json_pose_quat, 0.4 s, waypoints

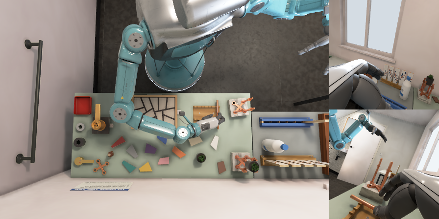R 501 1 59, -24 57 -78, 31 81 50, 23, tips 15 28 124, 21 66 126, 4 66 125. L 440 375 307, 38 -69 -62, -91 -41 -11, 96, tips 15 12 123, 21 -106 124, 4 -106 125. Base. Camera 496 -254 1111, -10 3 -99, 35 94 -1
{"right": {"position": [0.501, 0.001, 0.059], "rotation": [0.161, -0.117, -0.937, -0.286], "gripper": 0.023, "thumb": [0.015, 0.028, 0.124], "index": [0.021, 0.066, 0.126], "middle": [0.004, 0.066, 0.125]}, "left": {"position": [0.440, 0.375, 0.307], "rotation": [0.195, 0.742, -0.508, 0.393], "gripper": 0.096, "thumb": [0.015, 0.012, 0.123], "index": [0.021, -0.106, 0.124], "middle": [0.004, -0.106, 0.125]}, "base": [0.000, 0.000, 0.000]}

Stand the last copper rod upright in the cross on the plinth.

{"right": {"position": [0.493, 0.021, 0.033], "rotation": [0.162, -0.113, -0.938, -0.285], "gripper": 0.018, "thumb": [0.015, 0.031, 0.124], "index": [0.021, 0.063, 0.125], "middle": [0.004, 0.063, 0.125]}}
